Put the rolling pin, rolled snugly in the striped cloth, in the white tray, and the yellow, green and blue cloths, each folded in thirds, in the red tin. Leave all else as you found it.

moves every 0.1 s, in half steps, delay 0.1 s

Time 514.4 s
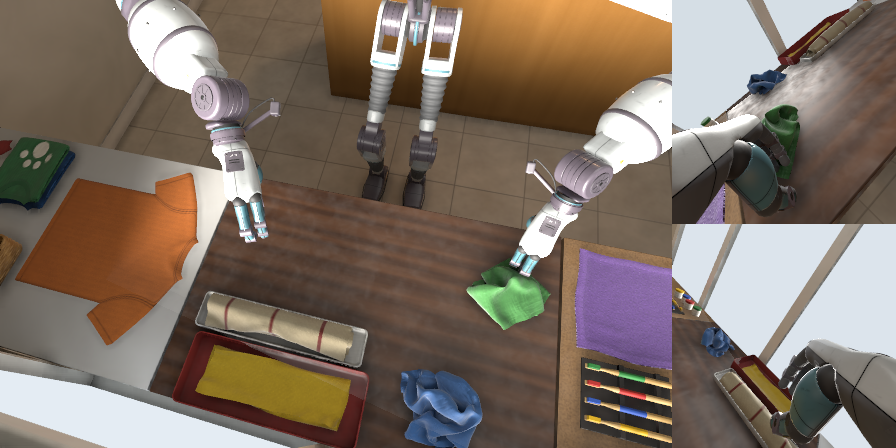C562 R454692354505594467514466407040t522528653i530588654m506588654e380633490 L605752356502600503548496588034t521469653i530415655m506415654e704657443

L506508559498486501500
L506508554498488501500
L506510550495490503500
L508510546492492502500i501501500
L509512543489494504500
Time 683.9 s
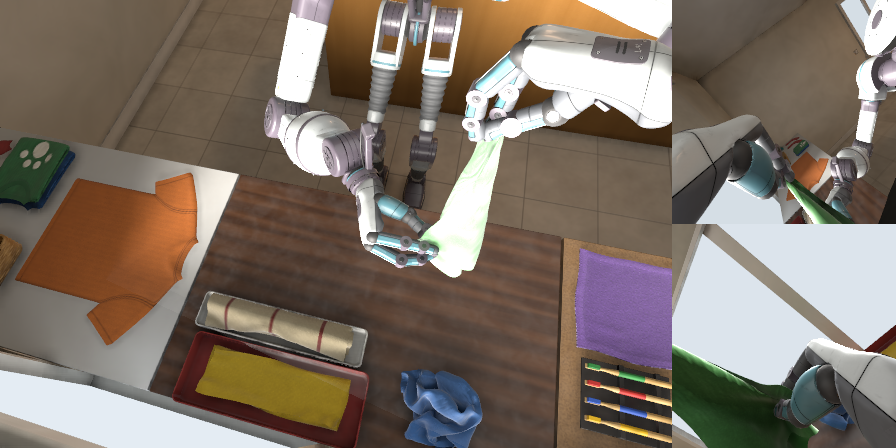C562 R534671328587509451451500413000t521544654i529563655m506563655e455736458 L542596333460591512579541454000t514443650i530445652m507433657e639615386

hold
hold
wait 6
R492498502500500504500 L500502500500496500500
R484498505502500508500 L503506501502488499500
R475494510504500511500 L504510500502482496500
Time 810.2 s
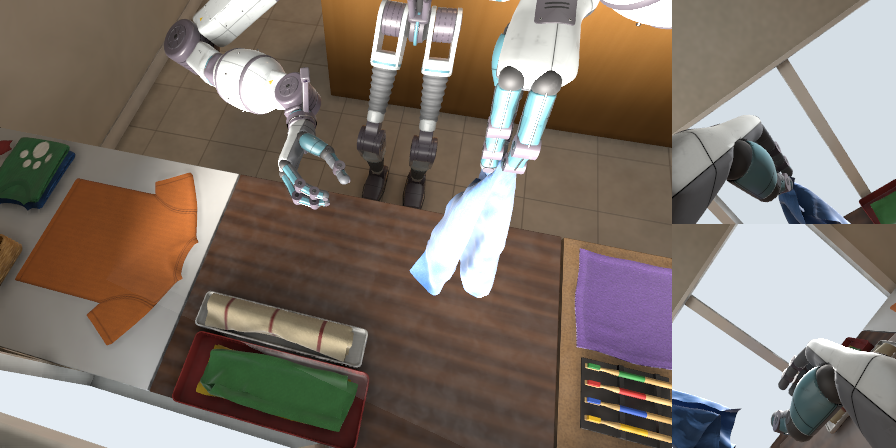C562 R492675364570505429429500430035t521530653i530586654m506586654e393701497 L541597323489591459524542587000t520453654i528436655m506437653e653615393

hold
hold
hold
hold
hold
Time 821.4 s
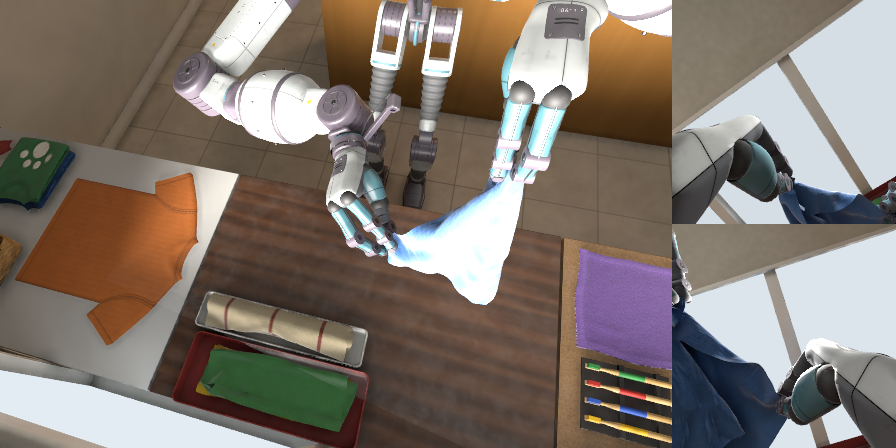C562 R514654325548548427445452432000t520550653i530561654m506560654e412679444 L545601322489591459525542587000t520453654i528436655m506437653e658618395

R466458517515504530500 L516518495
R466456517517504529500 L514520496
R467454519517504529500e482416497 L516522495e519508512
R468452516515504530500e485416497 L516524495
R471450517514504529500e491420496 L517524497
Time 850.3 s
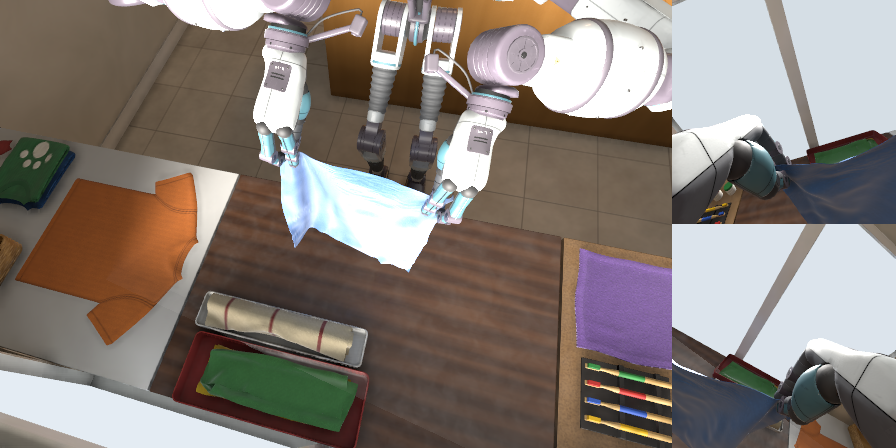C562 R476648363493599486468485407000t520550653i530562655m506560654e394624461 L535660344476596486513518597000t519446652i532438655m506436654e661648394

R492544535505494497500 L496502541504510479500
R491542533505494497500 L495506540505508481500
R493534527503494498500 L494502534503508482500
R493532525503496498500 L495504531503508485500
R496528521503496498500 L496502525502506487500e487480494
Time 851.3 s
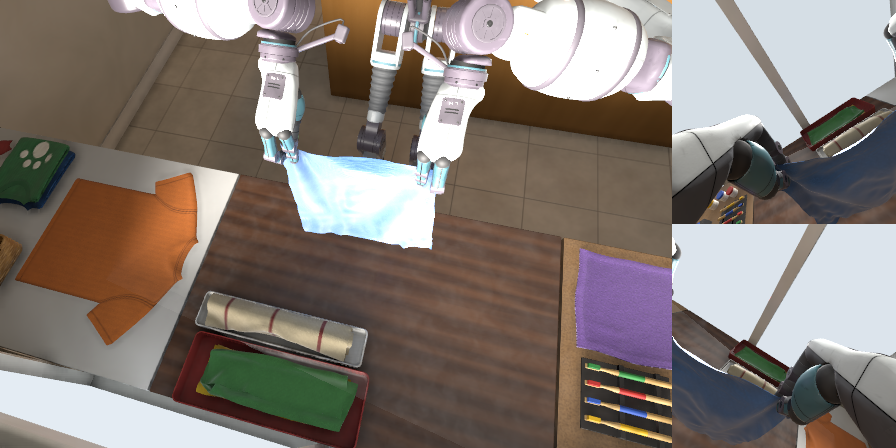C562 R473662374497600490473490404000t520550653i530562655m506560654e388632470 L535661357497599490527510596000t519446652i532438655m506436654e656643390

R500500500
hold
hold
hold
hold
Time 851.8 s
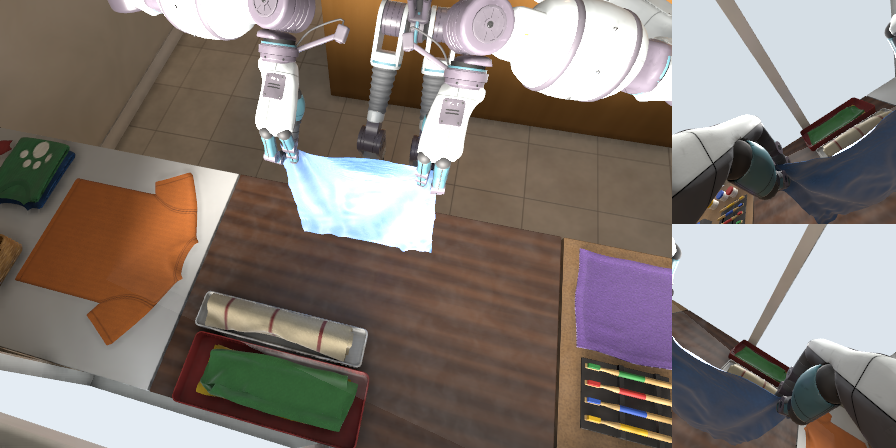C562 R473662374497600490473490404000t520550653i530562655m506560654e388632470 L535661357497600491527510596000t519446652i532438655m506436654e656643390

hold
hold
hold
hold
hold
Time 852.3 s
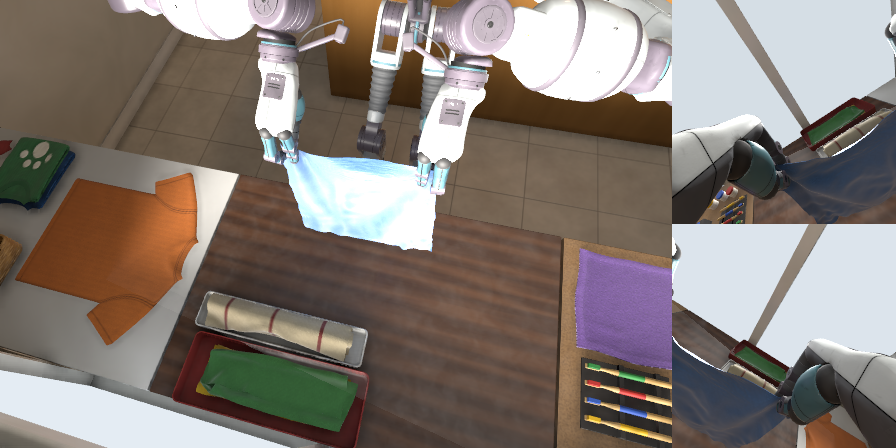C562 R473662374497600490473490404000t520550653i530562655m506560654e388632470 L535661357497600491527510596000t519446652i532438655m506436654e656643390

hold
hold
hold
hold
hold
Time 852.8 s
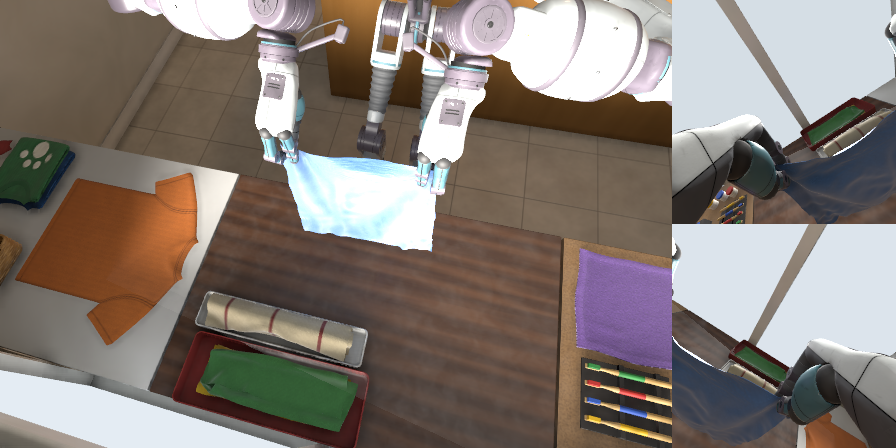C562 R473662374497600490473490404000t520550653i530562655m506560654e388632470 L535661357497600491527510596000t519446652i532438655m506436654e656643390

hold
hold
hold
hold
R502504511502498499500 L503504510503500498500
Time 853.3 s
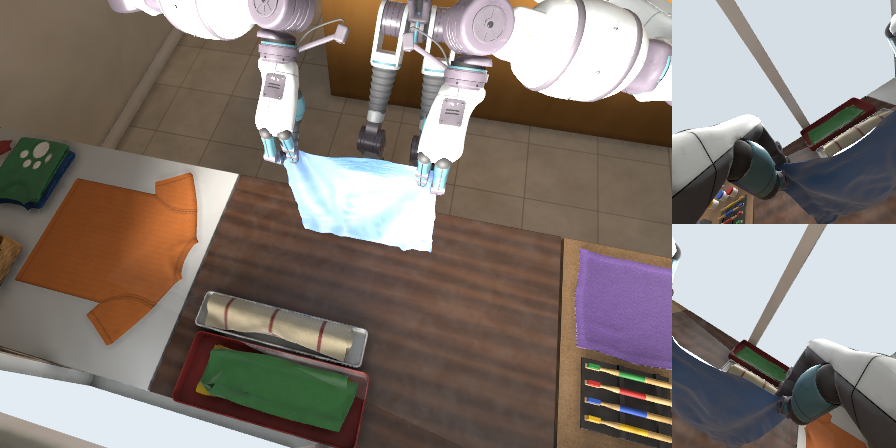C562 R473662374497600490473490404000t520550653i530562655m506560654e388632470 L535661357497600491527510596000t519446652i532438655m506436654e656643390

R503506521506498499500 L508508521506500499500
R505510532510500497500 L511512531510500497500
R508510537511500496500 L514512536512500497500
R510514541514500496500 L515514538514500496500
R508514542516500495500 L516516539514500496500
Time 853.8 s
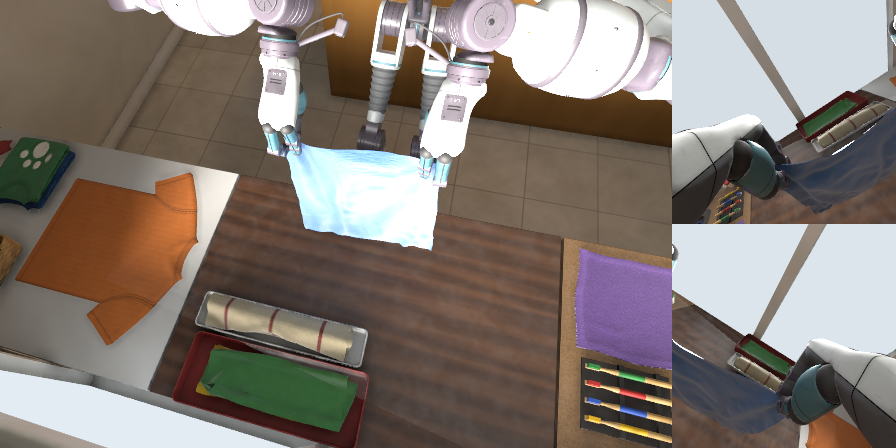C562 R475664381500600497474497404000t520550653i530562655m506561654e387633472 L538664363499600498527503596000t519446652i532438655m506436654e657643391

R508514542516500495500 L515516542514500496500
R506514543514500496500 L515516542516500495500
R508514542514500496500e496494509 L513514539513500495500
R507512535514500496500 L513514534513500495500e506494503
R505508529512500497500 L512512528510500497500
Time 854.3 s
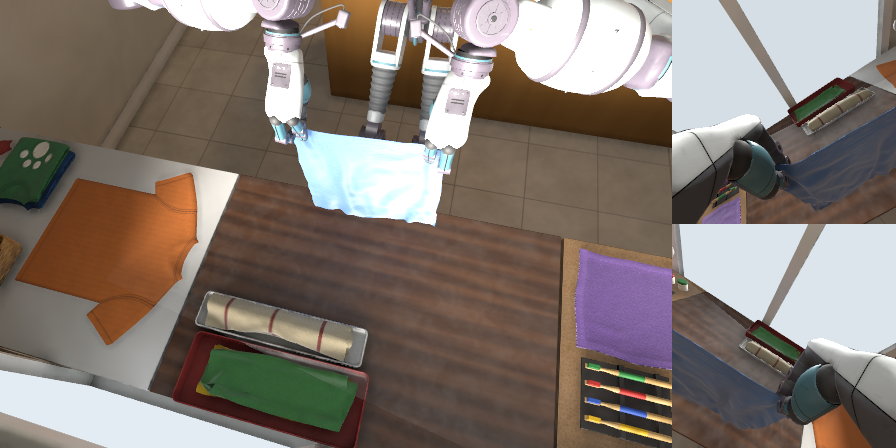C562 R477667392503600509473509404000t520551653i530562655m506561654e386633474 L541668374502600509526491596000t519446652i532438655m506436654e659645392

R504506523 L509508520508500498500
R503504512504498500500 L506504510
hold
R500500500502500499500 L500500500502502499500
R500500500
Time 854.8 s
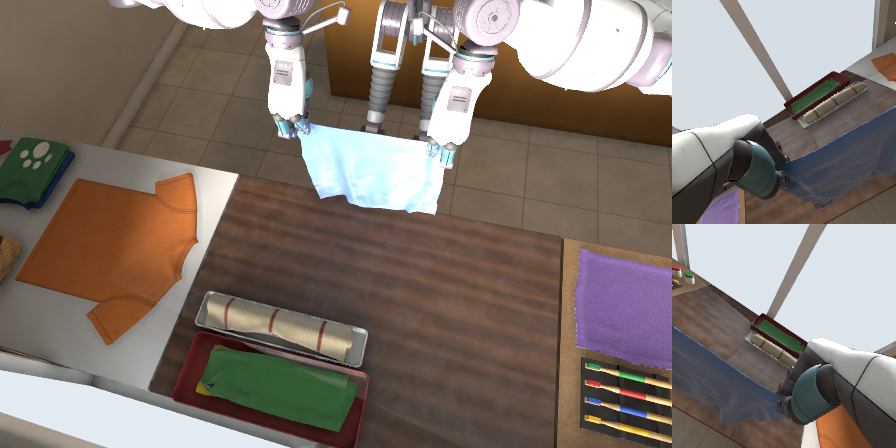C562 R477668396504599513474514404000t520551653i530562655m506561654e386633475 L543669378504599514526486595000t519446652i532438655m506435654e660644393

hold
hold
hold
hold
hold
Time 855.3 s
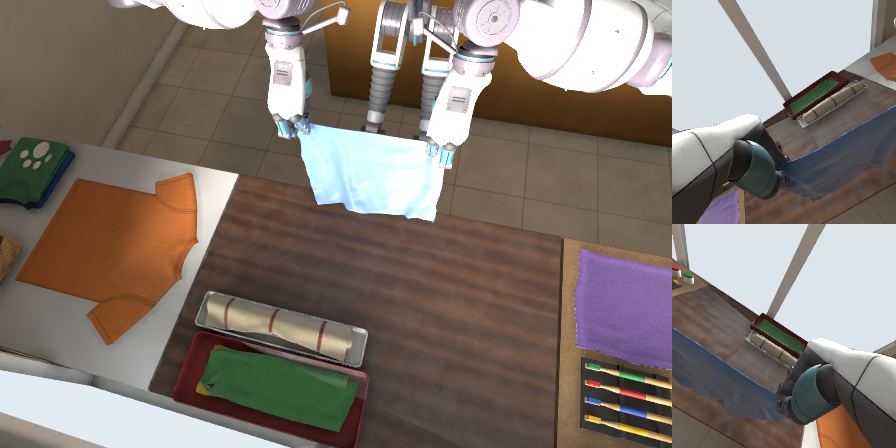C562 R478668396504599514474514405000t520551653i530562655m506561654e386633475 L543669378504599514527486595000t519446652i532438655m506435654e660644393

hold
hold
hold
hold
hold
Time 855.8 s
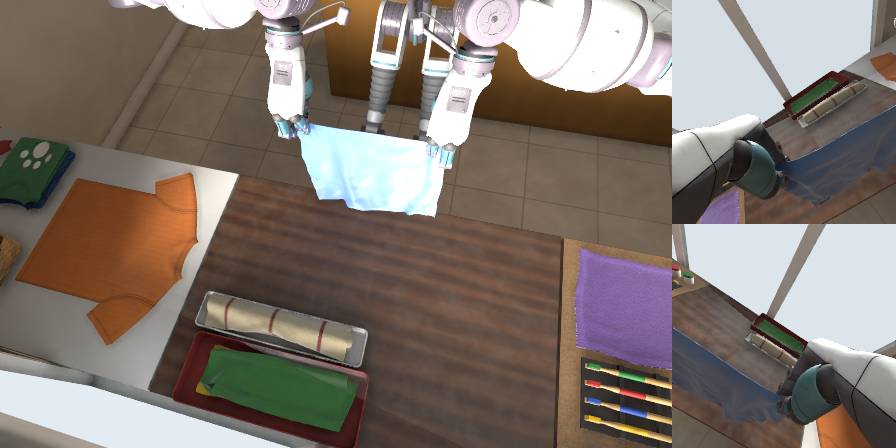C562 R477668396504599514474514405000t520551653i530562655m506561654e386633475 L543669378504599514527486595000t519446652i532438655m506435654e660644393

hold
hold
hold
hold
hold
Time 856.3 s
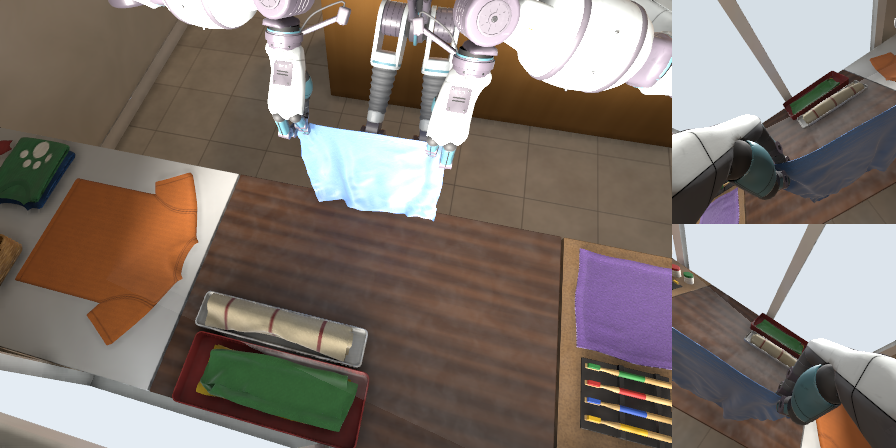C562 R477668396504599514474514405000t520551653i530562655m506561654e386633475 L543669378504599514527486595000t519446652i532438655m506435654e660644393

hold
hold
hold
hold
hold
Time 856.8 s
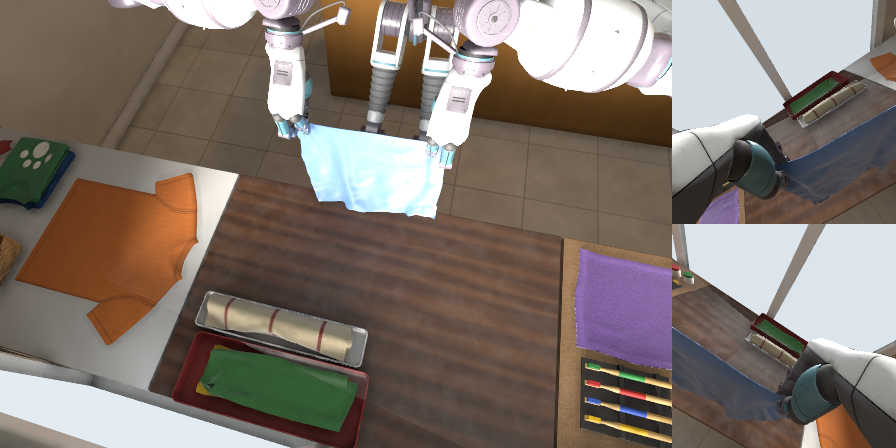C562 R477668396504599514474514405000t520551653i530562655m506561654e386633475 L543669378504599514527486595000t519446652i532438655m506435654e660644393

hold
hold
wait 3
L501502502
R501504506504500500500 L502504508502500499500
R504508514506500499500 L504508514506500499500
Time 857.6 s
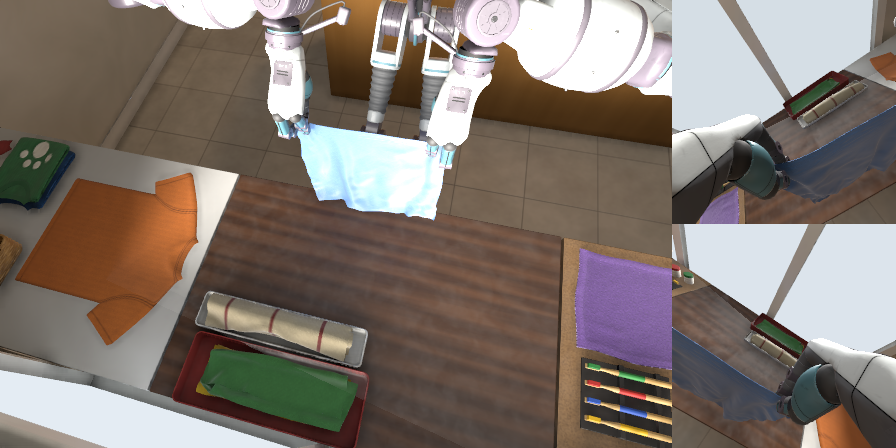C562 R477668396504599514474514405000t520551653i530562655m506561654e386633475 L543669378504599514527486595000t519446652i532438655m506435654e660644393

R506512522508500498500 L507512519510500497500
R505514525510500497500 L507516524510500497500
R505514525510500497500 L508518526510500497500
R504516523510500497500 L507518524510500497500
R502516515 L505518513508500498500
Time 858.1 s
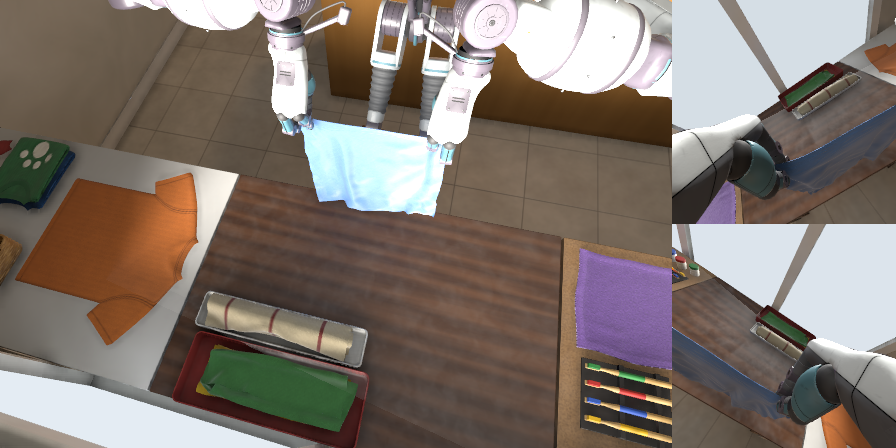C562 R479672402506598521474522406000t520551653i530562655m506561654e385634476 L545673384506598521526478594000t519446652i532438655m506435654e661645393

R501516506504500500500 L503516505
R498514497 L500516496500500500500
R497514488498500501500 L497516488497500502500
R493516481494500501500 L496516481494500501500
R493516476492500502500 L494516478492500502500
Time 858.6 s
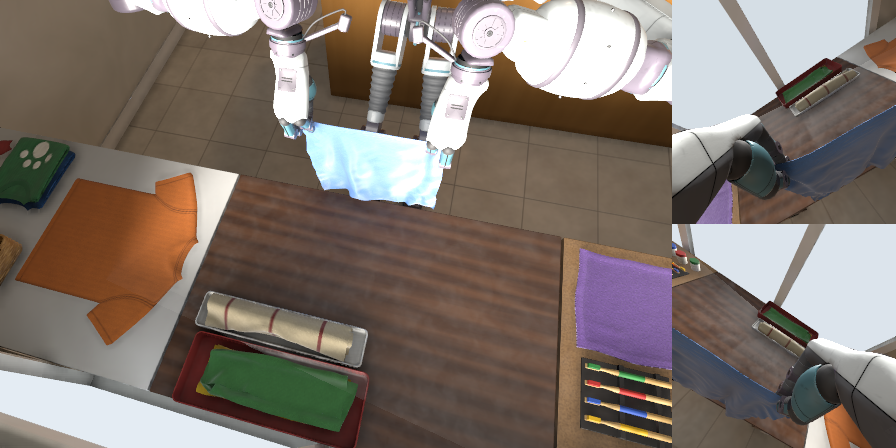C562 R479675402506597522474523406000t520551653i530562655m506561654e385636476 L545677383506597522526477594000t519446652i532438655m506435654e661648394

R490518475492500502500 L492516474492500502500
R492520474492500502500e498508501 L494520473492500502500
R491522473490500503500e500506500 L493522472490500503500
R492522470490500503500e498508501 L493524472489500502500e505508501
R491526468489500502500 L494526469489500502500
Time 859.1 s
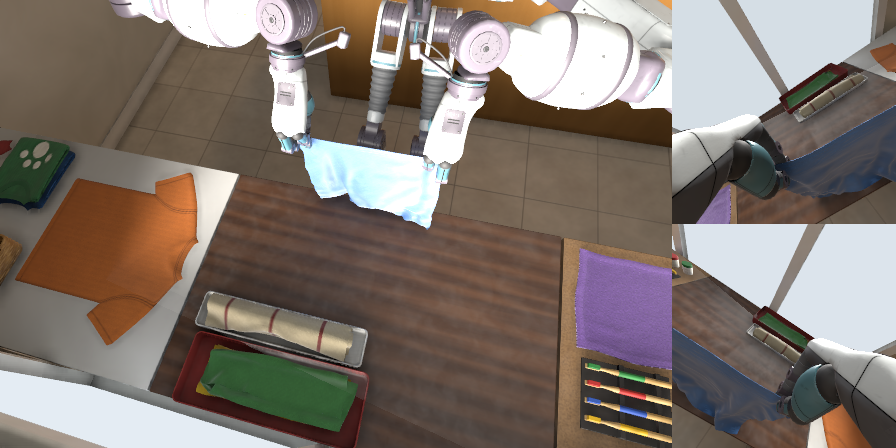C562 R477680395504599515474515405000t520551653i530562655m506561654e385638475 L543682377504599515526484595000t519446652i532438655m506435654e661651394

R490526467489500502500 L493526467489500502500
R489530465490500503500 L493532467490500503500
R488532463490500503500 L492532466490500503500
R489536460490500503500 L491536461490500503500
R488540459489500502500 L490540459490500503500
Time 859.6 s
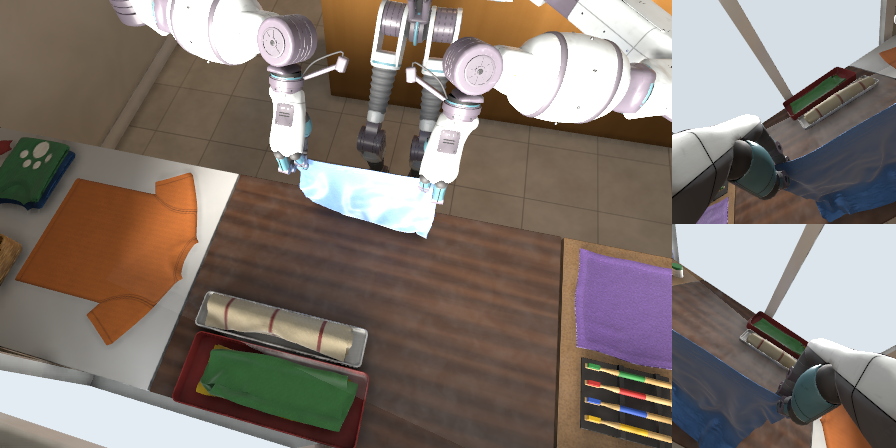C562 R474688386502600507473507404000t520550653i530562655m506561654e385642474 L541689368502600507527492596000t519446652i532438655m506435654e661654394

R486546455491500501500 L488544456490500503500
R485548451492500502500e501520495 L487546454492500502500
R485550451492500502500 L486548452492500502500
R485548451490500503500 L488548451492500502500
R486548455492500502500 L491548457492500502500e496520500
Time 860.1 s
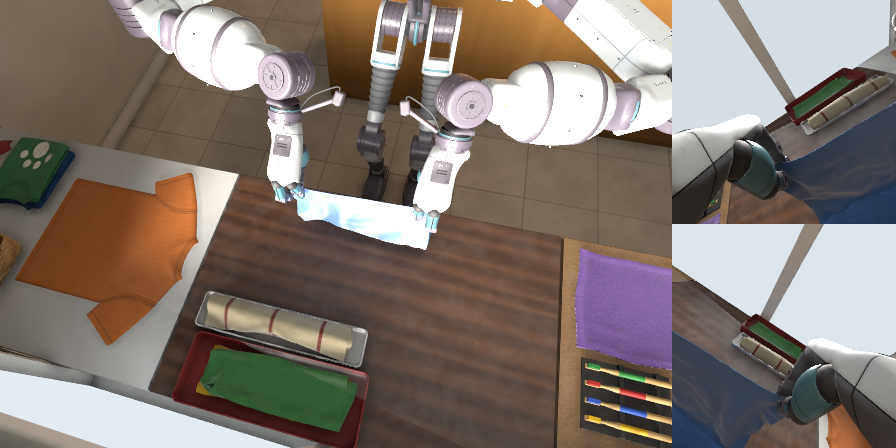C562 R471700373500600500473500404000t520550653i530562655m506560654e387649472 L537701356500600500527500596000t519446652i532438655m506436654e659661394

R489540460492500502500 L491540461492500502500
R491534468494500501500 L493532467492500502500
R492526474494500501500 L495524475
R494514485 L498512485
hold
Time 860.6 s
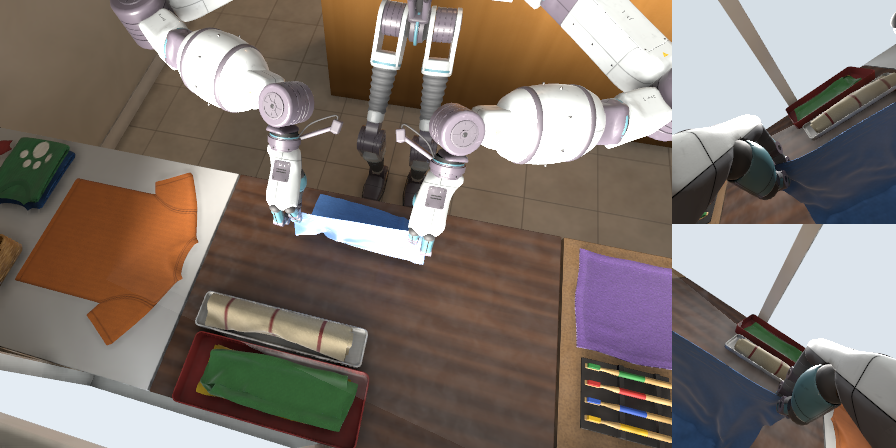C562 R469708365499600496473496404000t520550653i530562655m506560654e388654469 L535709348499600496527504596000t519446652i532438655m506436654e658665394

hold
hold
hold
hold
R494510490497500499500 L495512487497502499500
R489520481496502500500e500504500 L489522474496504500500
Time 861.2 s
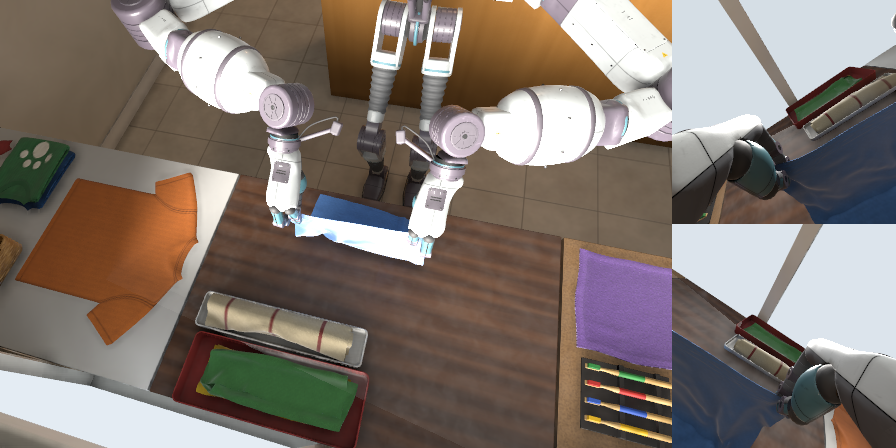C562 R469708365498600495473495404000t520550653i530562655m506560654e388654469 L535709348498600496527504596000t519446652i532438655m506436654e658665394

R484532472496504500500 L484534461494504501500
R483534466495506503500 L482536453495504503500
R482540464495506503500 L481544446495506503500e485518495
R481540463492506502500 L480544445492506502500e483516494
R482542464492506502500 L479546447492506502500
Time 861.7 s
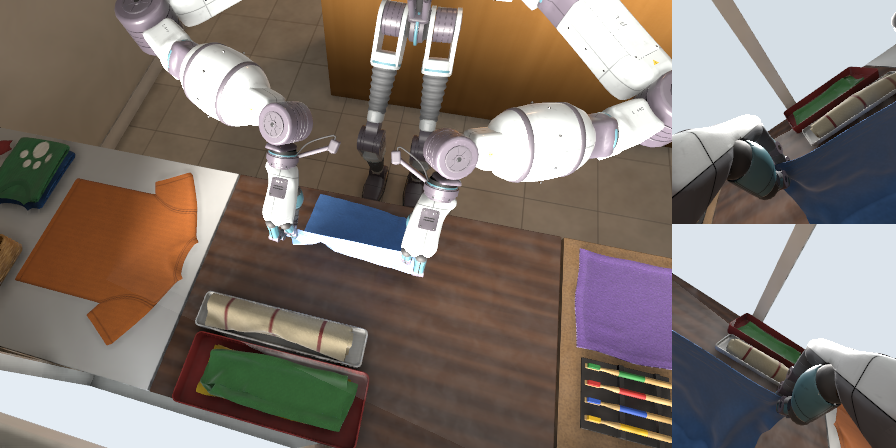C562 R465716357497600492470491405000t520550653i530562655m506560654e390659467 L530718337497600492531509595000t519446652i532439655m506436654e654669393

R483542466492506502500 L481544451490506503500
R484542472492506502500 L485544458492506502500
R487538477492504502500 L488540468492504502500
R493532488492502502500e503516501 L493534481493502504500
R497530499492500502500e500514504 L499530494491502505500
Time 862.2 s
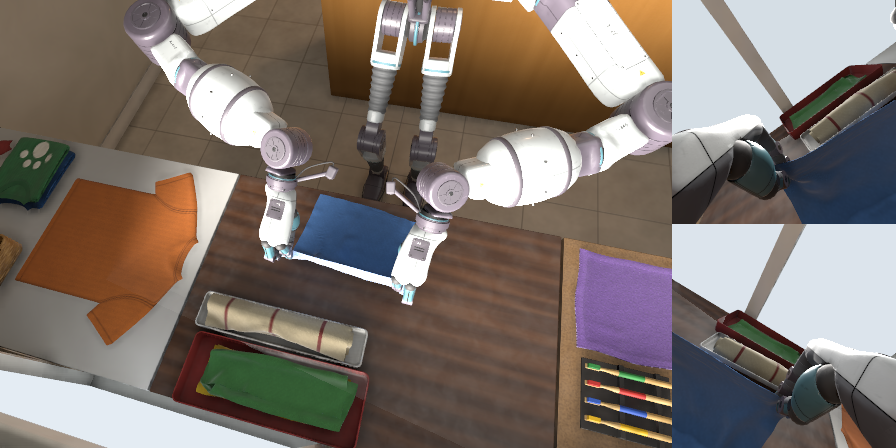C562 R462725350495599486466486407000t520550653i530562655m506560654e392663465 L526727327495599487534514593000t518446652i532439654m506436654e650674392

R501524509490500503500e498514508 L503526505490500503500
R502524515492500502500 L505524513492500502500
R504520519494500501500 L506518515494500501500
R502516515495500503500 L505514513495500503500e512504509
R502508511 L504508507
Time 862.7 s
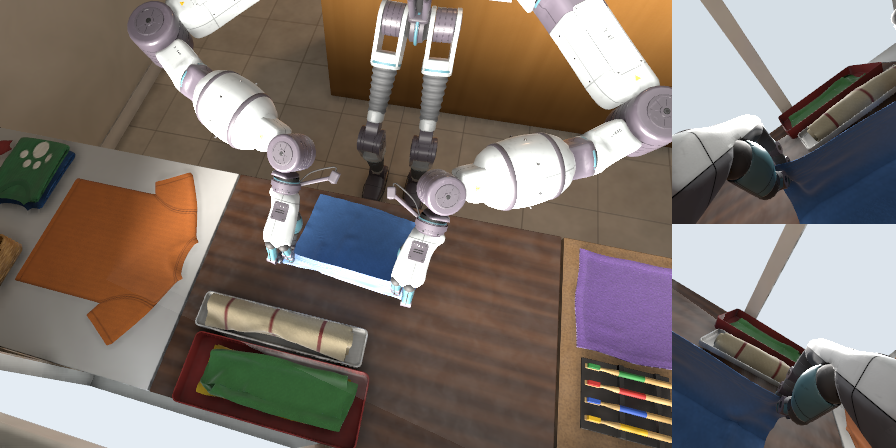C562 R462732352493598480466479408000t520550653i530562655m506560654e391668468 L526734328493598480534521592000t518447652i532439654m506436654e652679395

hold
hold
hold
R502506508496502500500 L504506507496500500500
R506510518492502502500 L507510517492500502500
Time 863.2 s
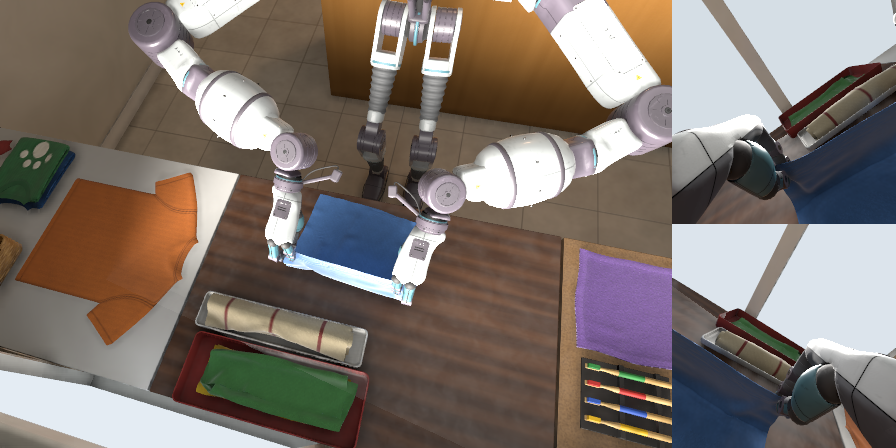C562 R463733353492597478466477409000t520550653i530562655m506560654e391668468 L526735329492597479534523591000t518447652i532439654m506436654e653679395

R510514529489500504500 L512514525487500505500
R511512531485500506500 L513512527485500506500
R512518532483500507500 L514516529484500505500
R512520532483500507500e497522518 L513516530484500505500
R511522531485500506500e498522517 L513518527482500506500
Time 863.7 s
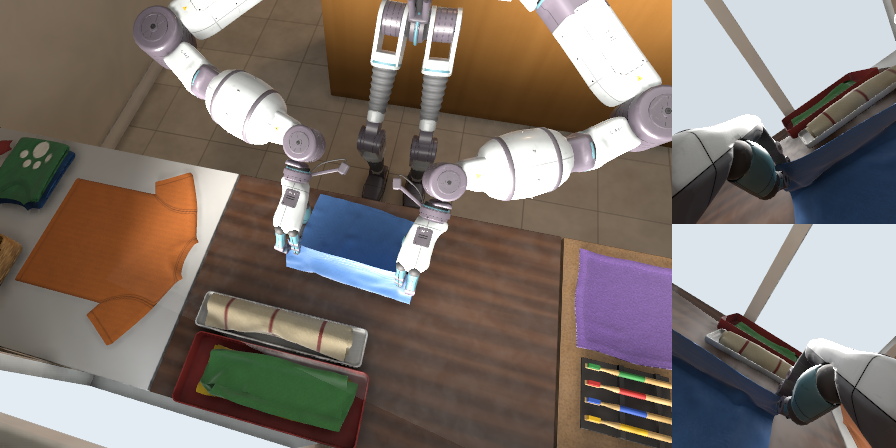C562 R465736359488594468467466412000t520550653i530562655m506560654e391673472 L529738335488594468533534588000t518447652i532439654m506436654e657684400

R511522531482500506500e500524516 L513518527483500507500
R512524532482500506500 L514522529482500506500
R512526532482500508500 L513524530481500507500
R512524528483500507500 L513522527481500507500
R511524526483500507500 L512520525483500507500e519520526
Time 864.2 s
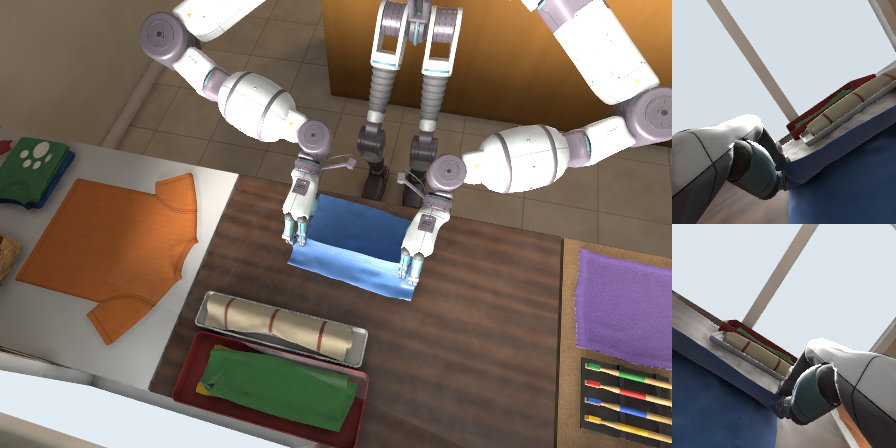C562 R468741366483587454469451418000t520550653i530562655m506560654e391679476 L531742341483587454530549582000t518447652i532439654m506436654e662691406

R508520521485500506500 L511516519487500505500
R506516518489500504500 L508512514489500504500
R503508510 L505508509
hold
hold
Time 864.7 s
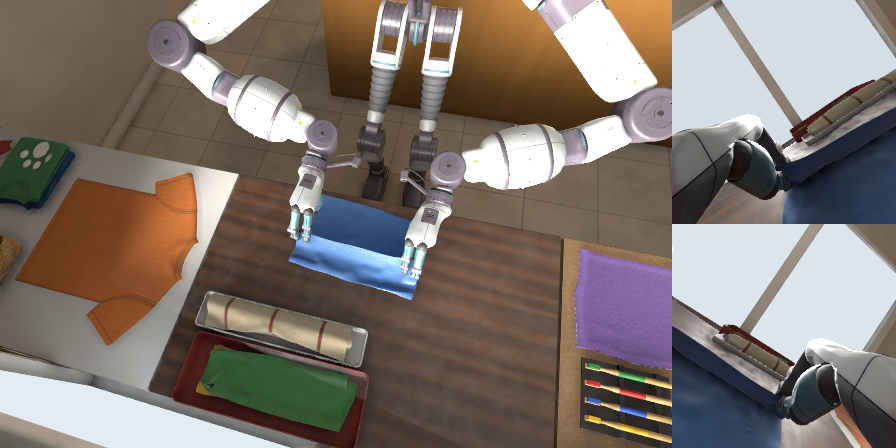C562 R470744370480582446471443423000t520550653i530561655m506560654e392685479 L533745345480582447528557577000t518447652i532439654m506436654e665695411

hold
Rt504525490i499485494m501495497 Lt506479491i497514494m500506497
Rt503503497i500505500m500512501 L502498499t504502499i498496499m500490500
R498502501t502478500i500525501m499534503 L502498499502500499500t503524502i499471502m500475502
R498502501503500501500t502470501i501536500m499536501 L502498499t504533502i500463502m500470501
R500502500504500500500t501469501i500532498m500525499 L498498501503500498500t502533501i499473500m500478500
R501500502503500498500t500484500i500517498 L499498503503500498500t500517499i499486498m500488499
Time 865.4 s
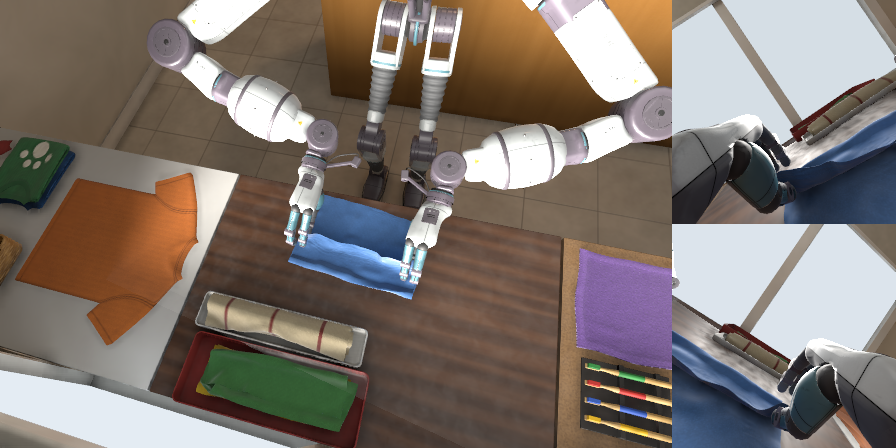C562 R469745370480583447471444422043t522527654i530588656m505593656e392685479 L533745345480583448529556578042t521472654i530409656m505409656e666694411

R502500503505500497500 L500498504504500500500
R501500506505500497500 L503500505506500499500
R506498510508500498500 L504498511510500497500
R508500518511498496500e496486500 L507500517511500496500
R511500526515498494500e492482502 L510500525515498494500
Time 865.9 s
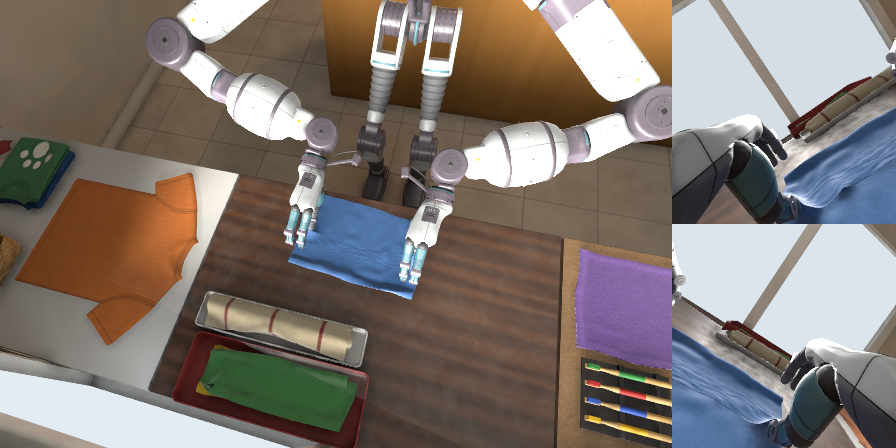C562 R470745372482586452470449420061t522517653i530598654m506598654e391685479 L534745347482586452530551581061t521483653i530401654m506402655e666693411

R511502531518498494500 L511502531517498493500
R512502532518498494500 L510500533518498494500
R511498531518498494500 L513500530518498494500
R510496529518498492500 L512496528518498494500e505480493
R512494528518498492500 L512496528517498493500e501480490
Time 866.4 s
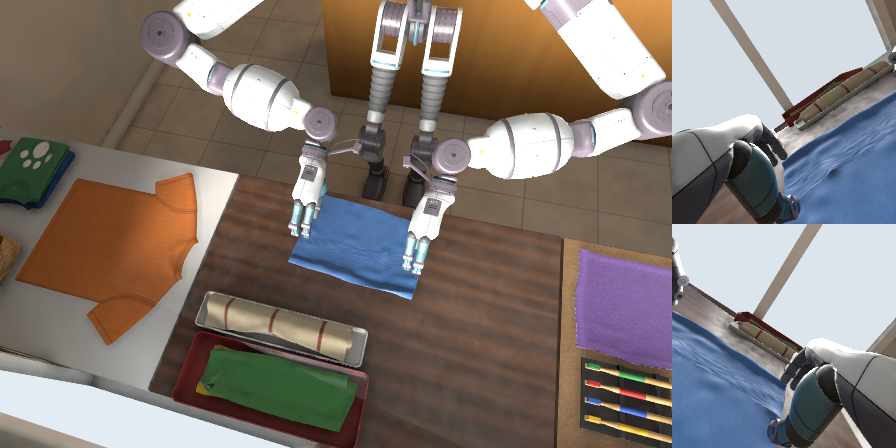C562 R474745381488593466469464412061t522517653i530598654m506598654e389681481 L537745356487593466531536588061t521483653i530401654m506402655e668689410

R512496528518496494500 L510494529518496492500e501482490
R513494530518496494500 L510494529519496493500e498486492
R511494531518496494500 L510494533518496494500e500488496
R512498537518496494500 L512498537518496494500e501492497
R515498542518496494500 L515500542518496494500e504492500
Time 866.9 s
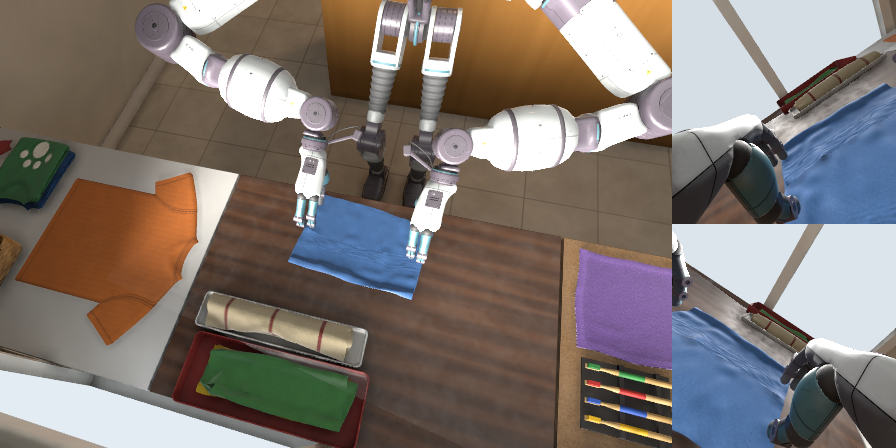C562 R476744389493597478471477407061t522517653i530598654m506598654e388677482 L540744364493597479530522593061t521483653i530401654m506402655e668686409

R516502548518496494500 L516504548518496494500e505494501
R516502551516496495500 L517504553516496495500e506494503
R516504551514498496500 L516504551516496495500
R513504543514498496500 L513504543513498495500
R511502531510498497500e497492502 L509502532510498497500
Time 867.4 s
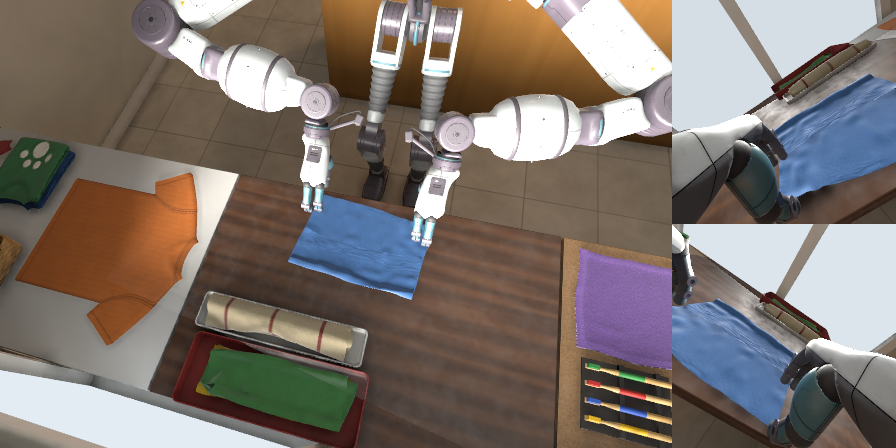C562 R481745403498600492473492404061t522517653i530598654m506598654e386676484 L545745377498600493527507596061t521483653i530401654m506402655e670685409

R506502518506498499500 L506502518
hold
hold
hold
R501504502503500498500 L500504500503500498500
R502508503508500498500 L501508502508500498500
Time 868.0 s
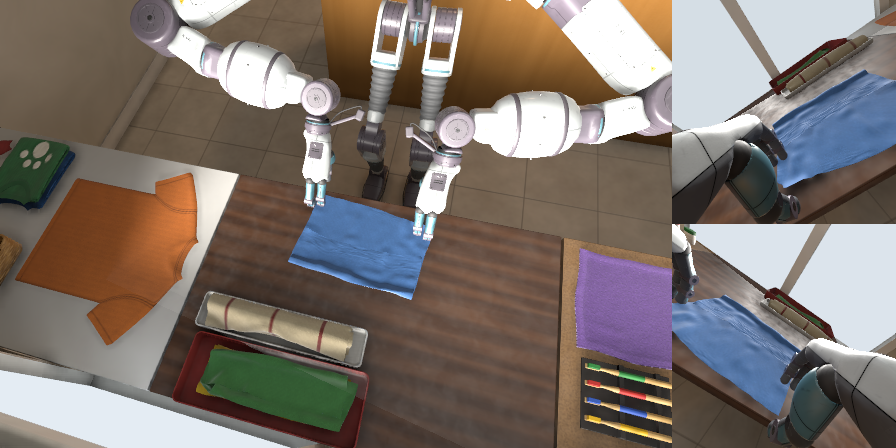C562 R482745405499600495474495404061t522517653i530598654m506598654e386674484 L545746380498600495527505596061t521483653i530401654m506402655e670685410

R502512503508500498500 L499514503508500498500
R502514503508500498500 L499516503508500498500
R500514504506500499500 L499516503506500499500i500501500
R500512504 L501512502504500500500
R500512504502500499500 L501514502
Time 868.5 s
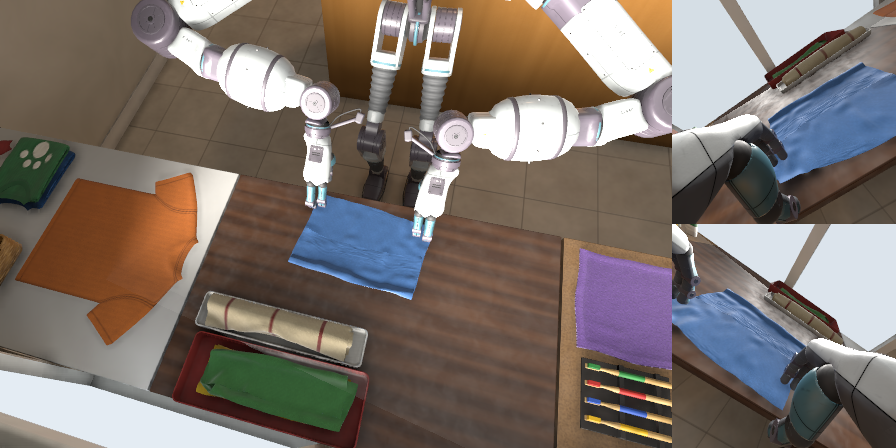C562 R482748406500600501474501404061t522517653i530598654m506598654e386675484 L545749380500600501527499596061t521483653i530401654m506402655e669686409

R500512504 L501514502
R499512503 L501512502
R501510502 L501510502
R501510502 L502510503
R502510503498500501500 L503508505
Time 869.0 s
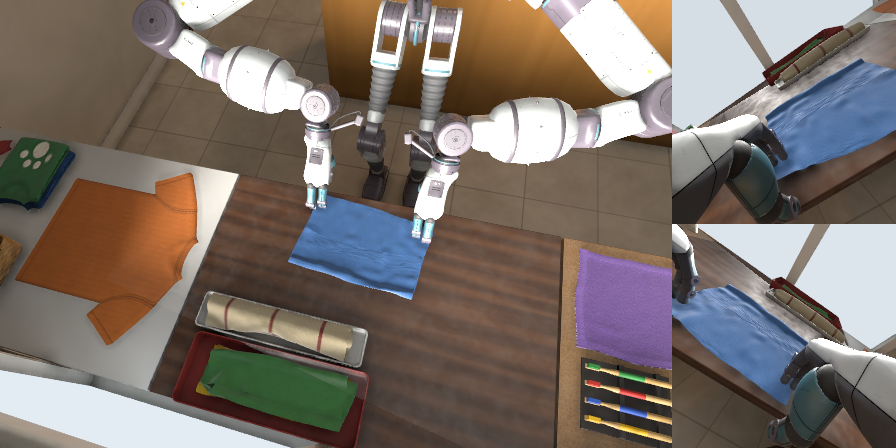C562 R482751407501600502474502404061t522517653i530598654m506598654e386677484 L545752381500600502527498596061t521483653i530402654m506402655e669687410

R501512506490500503500 L503506510
R502518511482500506500 L504508511498500501500e504498502
R502520515473500509500e502528520 L505508516496500500500
R504524519467500510500i500499501m500500501e506536522 L505508520496500500500
R505524520464500509500e508542526 L506508522496500500500i501500500
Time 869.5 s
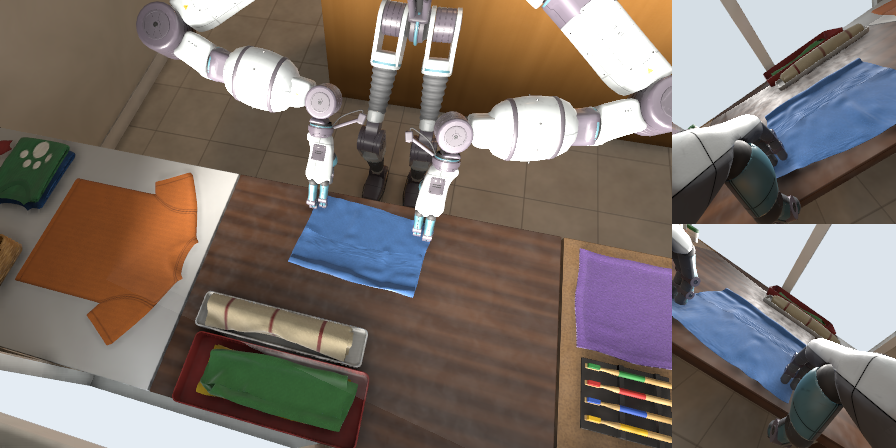C562 R482753408497599489474489404062t522517653i530599654m506599654e387680487 L546752383500600499527501596061t521483653i530402654m506401654e670687411

R504522519466500508500e509544527 L505508520494500501500
R505520516470500508500i501498500e509540520 L505510520492500502500
R505516513476500507500m500496500 L504510519490500503500m501501500
R504514511481500504500m500495500 L506512518487500505500
R503512510484500505500m500495500 L506514518482500506500i499500500
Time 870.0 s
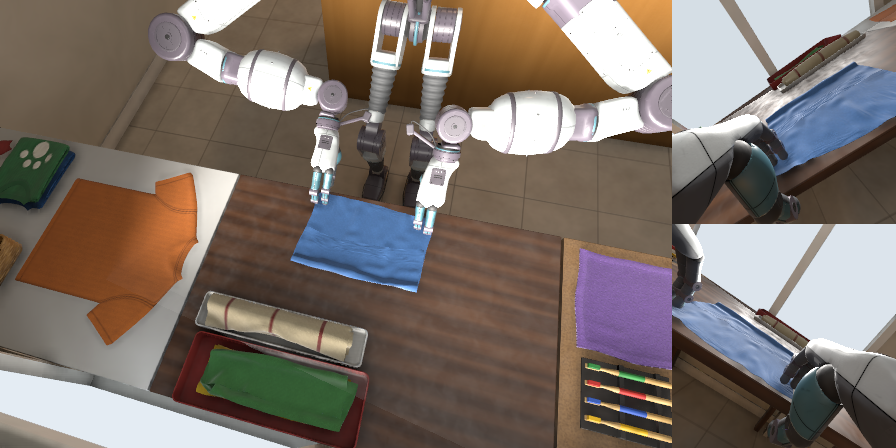C562 R483756411489592462476460412063t522517653i530599655m506601655e388689492 L547753387498600492527509596061t521483653i530402654m506401654e672689413

R501512509486500504500m500495500 L505516520478500506500
R502512508488500503500 L505516520476500507500
R501512509490500503500i499499499m500495499 L506516518474500508500m500503500
R502512508490500503500 L506516518476500507500m499503500
R502512508490500503500m500494499 L505516516478500506500m499503500
